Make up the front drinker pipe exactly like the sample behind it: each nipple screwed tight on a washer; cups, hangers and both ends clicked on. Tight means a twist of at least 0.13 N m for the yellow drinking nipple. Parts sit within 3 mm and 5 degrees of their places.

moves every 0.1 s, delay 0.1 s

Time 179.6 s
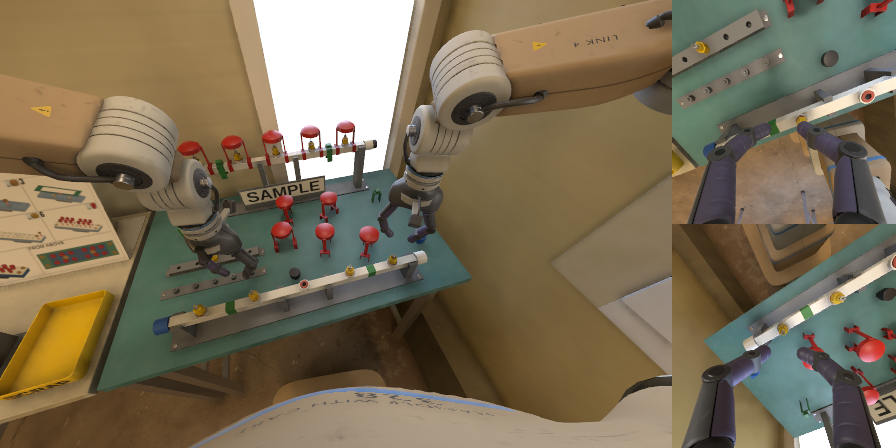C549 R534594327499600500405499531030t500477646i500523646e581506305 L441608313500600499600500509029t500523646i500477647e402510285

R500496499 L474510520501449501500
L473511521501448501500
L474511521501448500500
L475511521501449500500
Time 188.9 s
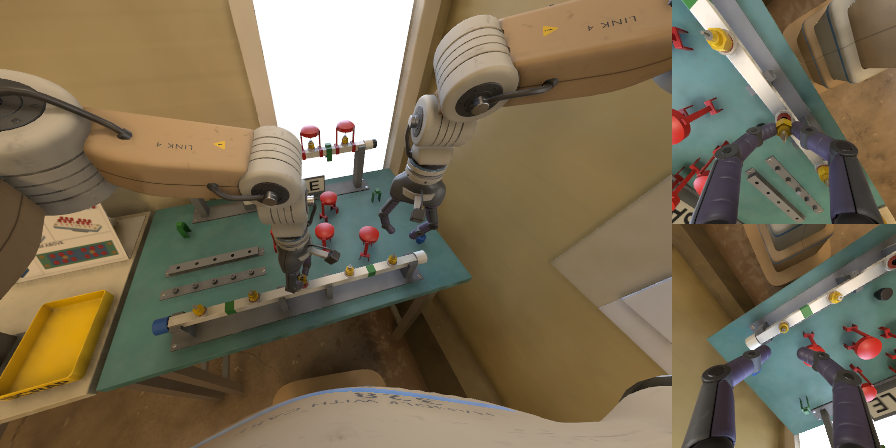C549 R534593327499600499405500531030t500477646i500523646e580504304 L479616312500600500469500405012t500515646i500486646e433525294

L499504498
L499503499
L499503499
L500502499
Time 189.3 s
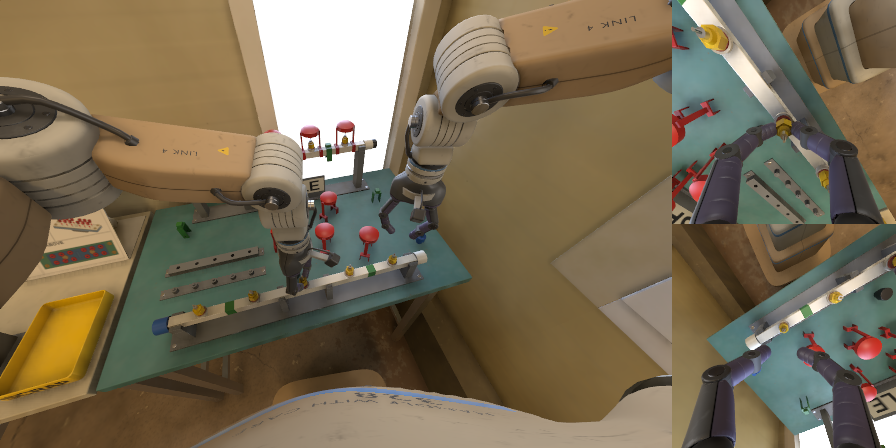C549 R534593327499600499405500531030t500477646i500523646e580504304 L479618312500600500470500405012t500515646i500486646e433526294

hold
hold
L499499498500524500500e502494499
L499499498500549500500
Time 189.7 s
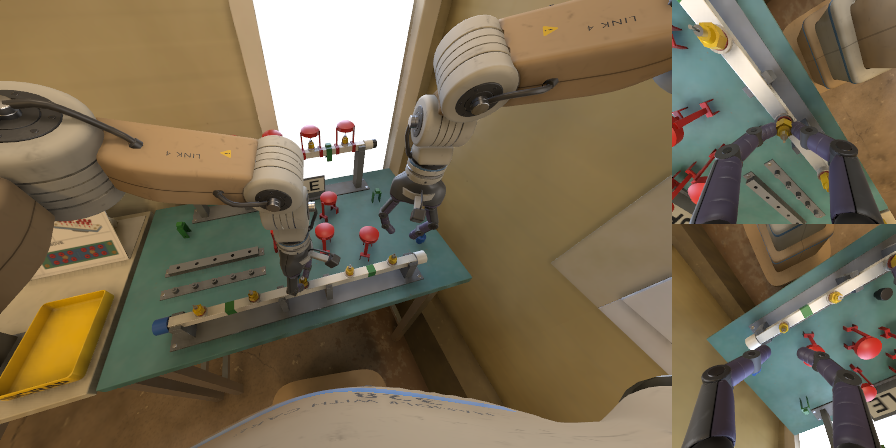C549 R534593327499600499405500531030t500477646i500523646e580504304 L479619312500600500467500406012t500515646i500486646e433526294

L499499499500560500500
L499499499500561500500e505487497
L499499499500562499500
L499499498500562500500e507487496
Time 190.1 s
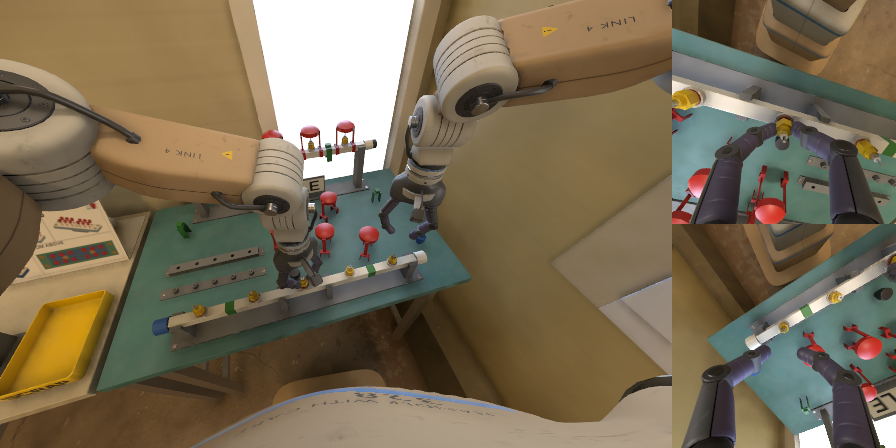C549 R534593327499600499405500531030t500477646i500523646e580504304 L479619312500600500407500463012t500515646i500486646e435521293

L499499498500560500500
L499499499500561500500
L499499499500560500500e502498499
L499499499500562500500
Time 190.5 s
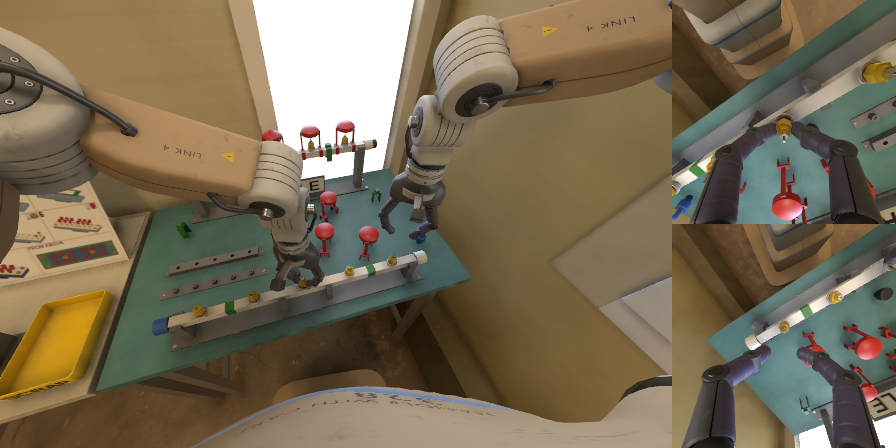C549 R534593327499600499405500531030t500477646i500523646e580504304 L479619312500600500412500547012t500515646i500486646e437517292

L499499499500562500500e500503501
L499499499500562500500e499503501
L499499499500561500500e499502501
L499499499500561500500e500500500
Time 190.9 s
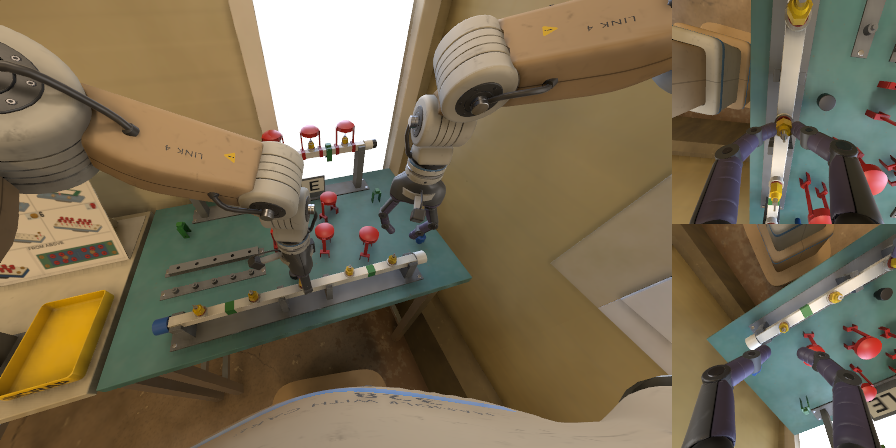C549 R534593327499600499405500531030t500477646i500523646e580504304 L479619312500600499469500595012t500515646i500486646e437517292

L499499499500561500500e500500500
L499499499500560500500e500501500
L499499499500562500500e500500500
L499499499500562499500e499502501
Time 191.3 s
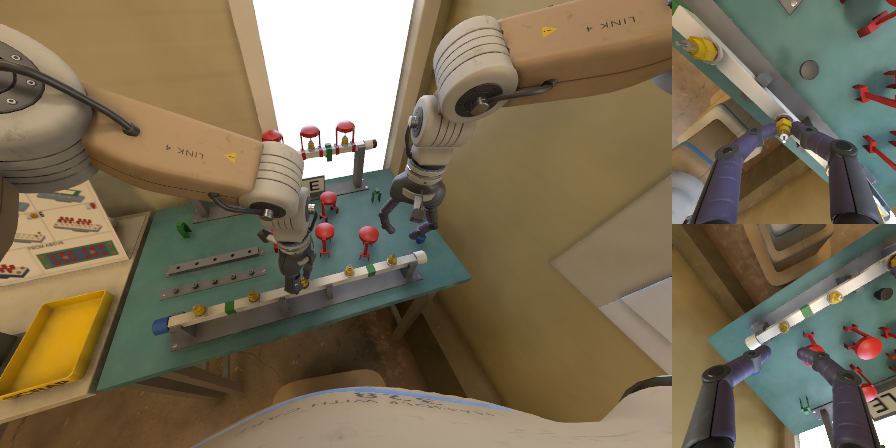C549 R534593327499600499405500531030t500477646i500523646e580504304 L479619312499600500553501585012t500515646i500486646e438517292

L499499499500561499500e499502501
L499499499501560500500e500501500
L499499498501562500500e500501500
L500499498500562500500e500503501
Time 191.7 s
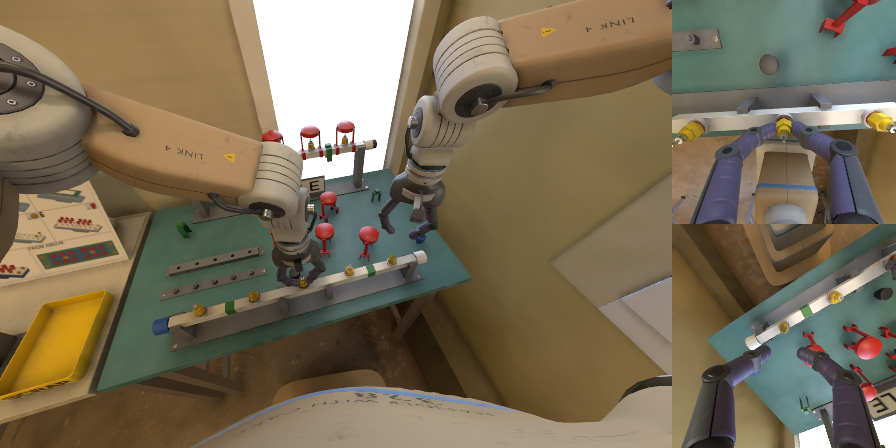C549 R534593327499600499405500531030t500477646i500523646e580504305 L479619312500600500599500514012t500515646i500486646e437517292

L499499499500562500500e499502501
L499499499500562500500e500500500
L499499499500562500500
L500499499500557500500
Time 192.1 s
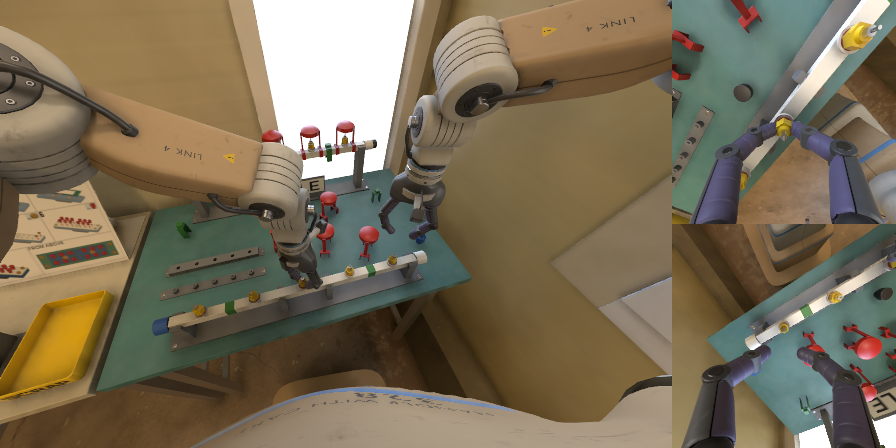C549 R534593327499600499405500531030t500477646i500523646e580504304 L479619312500600500573500432012t500515646i500486646e437517292

L500499499500537500500
L499499498500515500500
hold
hold
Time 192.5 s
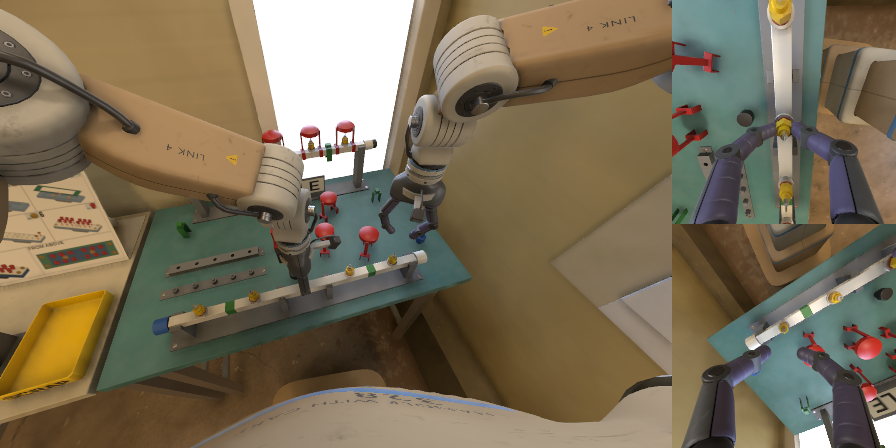C549 R534593327499600499405500531030t500477646i500523646e580504304 L479619312500600500527500404012t500515646i500486646e439514291

Lt500490496i500514495
L499499499500499500500t500497499i500505499
L499499499500497500500t500501500i500499500
L499499499500491499500t500503500i500497500
L499499498500472499500t500505500i500495500
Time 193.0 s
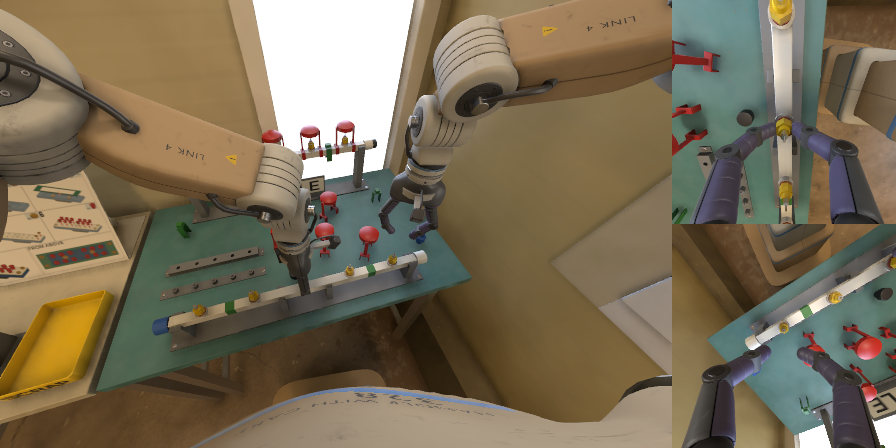C549 R534593327499600499405500531030t500477646i500523646e580504304 L479619312500600500529500404014t500516646i500485647e439514291

L499499498500452500500t500505500i500495500
L499499499500441500500
L499499499500440500500
L499499498500439500500
